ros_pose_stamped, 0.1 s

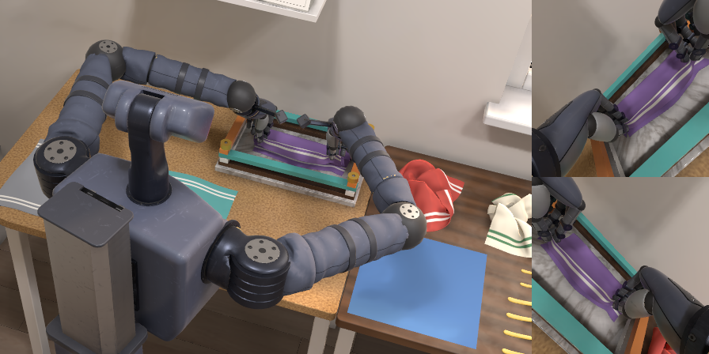R 659 -93 853, 3 1 -100, 88 47 3, 0, tips 14 38 125, 21 50 126, 3 50 125, -13 47 122, -27 49 110. L 614 83 848, 3 1 -100, -100 -4 -4, 0, tips 15 -37 125, 21 -50 125, 4 -50 126, -13 -47 122, -28 -49 109. Base. Camera -729 -630 2144, 65 33 -69, 52 -85 8
right_pose: {position: {x: 0.6593, y: -0.0930, z: 0.8527}, orientation: {x: 0.514, y: 0.858, z: 0.012, w: 0.012}}
right_gripper: {position: 0.0000}
right_thumb: {thumb_x: 0.0138, thumb_y: 0.0379, thumb_z: 0.1250}
right_index: {index_x: 0.0209, index_y: 0.0501, index_z: 0.1256}
right_middle: {middle_x: 0.0032, middle_y: 0.0498, middle_z: 0.1254}
right_ring: {ring_x: -0.0128, ring_y: 0.0470, ring_z: 0.1218}
right_little: {little_x: -0.0274, little_y: 0.0494, little_z: 0.1095}
left_pose: {position: {x: 0.6139, y: 0.0826, z: 0.8476}, orientation: {x: -0.720, y: 0.694, z: -0.009, w: 0.016}}
left_gripper: {position: 0.0000}
left_thumb: {thumb_x: 0.0148, thumb_y: -0.0368, thumb_z: 0.1252}
left_index: {index_x: 0.0209, index_y: -0.0498, index_z: 0.1255}
left_middle: {middle_x: 0.0036, middle_y: -0.0500, middle_z: 0.1256}
left_ring: {ring_x: -0.0130, ring_y: -0.0473, ring_z: 0.1217}
left_little: {little_x: -0.0276, little_y: -0.0490, little_z: 0.1095}
base: {forward: 0.0000, left: 0.0000, turn_left: 0.000}

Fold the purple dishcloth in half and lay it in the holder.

right_pose: {position: {x: 0.6593, y: -0.0931, z: 0.8525}, orientation: {x: 0.514, y: 0.858, z: 0.012, w: 0.012}}
right_thumb: {thumb_x: 0.0184, thumb_y: 0.0695, thumb_z: 0.1104}
right_index: {index_x: 0.0192, index_y: 0.0323, index_z: 0.1175}
right_middle: {middle_x: 0.0046, middle_y: 0.0414, middle_z: 0.1208}
right_ring: {ring_x: -0.0128, ring_y: 0.0476, ring_z: 0.1218}
right_little: {little_x: -0.0275, little_y: 0.0498, little_z: 0.1095}
left_pose: {position: {x: 0.6134, y: 0.0834, z: 0.8516}, orientation: {x: -0.720, y: 0.694, z: -0.008, w: 0.016}}
left_thumb: {thumb_x: 0.0184, thumb_y: -0.0686, thumb_z: 0.1112}
left_index: {index_x: 0.0195, index_y: -0.0319, index_z: 0.1172}
left_middle: {middle_x: 0.0046, middle_y: -0.0415, middle_z: 0.1214}
left_ring: {ring_x: -0.0130, ring_y: -0.0472, ring_z: 0.1217}
left_little: {little_x: -0.0275, little_y: -0.0490, little_z: 0.1095}
